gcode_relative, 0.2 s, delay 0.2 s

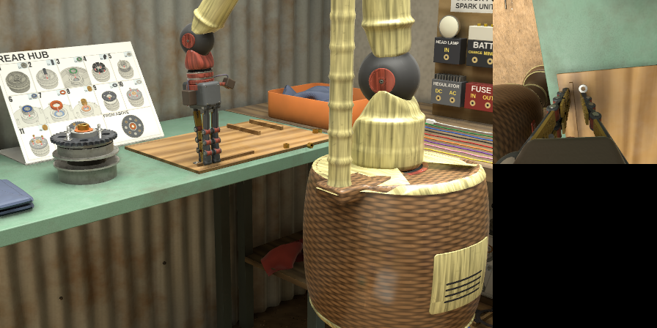R 406 227 871, -8 -1 -100, 100 6 -8, 24. Base. Camera -975 1071 1306, 79 -55 -27, -57 -82 -1

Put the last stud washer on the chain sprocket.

G91 G1 X-0.8 Y10.4 Z-0.1 A0.0 B0.0 C0.0 S24.4
